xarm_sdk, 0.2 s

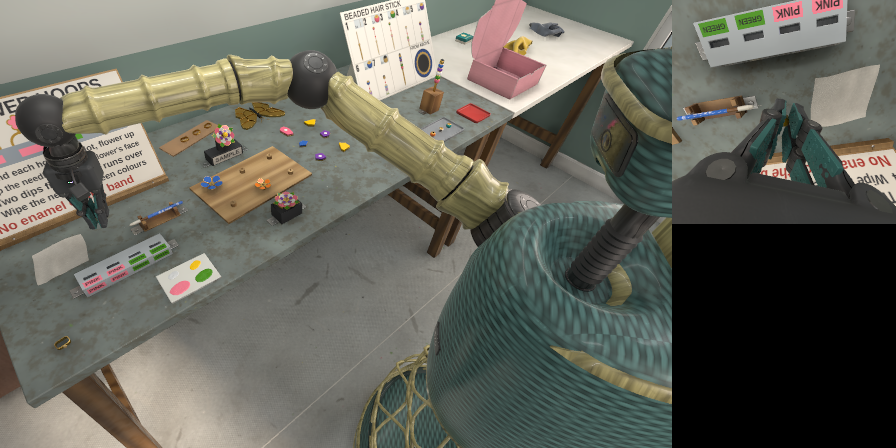R 940 -116 77, 1 -1 -100, 91 41 0, 8. Base. Camera 391 397 706, 5 -69 -72, -99 -15 7
arm.set_servo_cartesian([939.6, -116.1, 77.3, 179.8, 0.8, 114.1])
arm.set_gripper_position(59)
base.move(0.0, 0.0, 0.0)

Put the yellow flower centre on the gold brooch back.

arm.set_servo_cartesian([884.3, -139.9, 82.9, 180.3, 0.5, 126.1])
arm.set_gripper_position(58)
